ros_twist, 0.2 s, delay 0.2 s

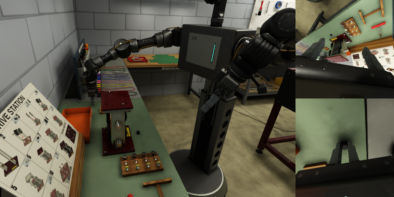R 601 -521 775, 0 0 -100, -35 -94 0, 17. L 453 332 1123, 19 -43 -88, 92 40 0, 100. Camera 951 666 1394, -52 -74 -43, -83 56 4

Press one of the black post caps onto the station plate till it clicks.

right_twist: {linear: {x: 0.003, y: 0.070, z: 0.164}, angular: {x: 0.00, y: 0.00, z: 0.00}}
right_gripper: {position: 0.007}
left_twist: {linear: {x: 0.000, y: 0.000, z: 0.000}, angular: {x: 0.00, y: 0.00, z: 0.00}}
left_gripper: {position: 0.100}
